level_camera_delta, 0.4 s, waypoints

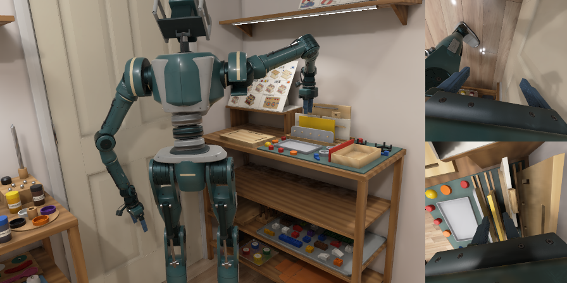R 484 365 1758, -1 100 1, 74 0 67, 30. L -427 873 1556, 16 98 12, -61 0 79, 110. Base. Camera 1387, -2 28 96, 100 6 0

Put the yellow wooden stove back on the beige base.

R501545493498499499500 L500500500 B500500500
